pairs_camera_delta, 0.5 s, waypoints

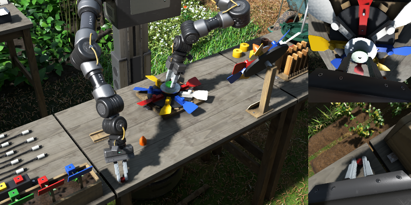R -123 292 1462, 13 98 12, -96 16 -21, 18. L 79 -99 1853, -26 85 46, 43 53 -73, 46. Base. Camera 1119, 0 -81 -59

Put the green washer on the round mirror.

R: position x=+0 y=+0 z=+0 grip=-18 | L: position x=+1 y=+2 z=+1 rotation rx=+0.0 ry=+0.1 rz=+0.0 grip=-10 | base forward=+0 left=+0 turn_left=+0.0
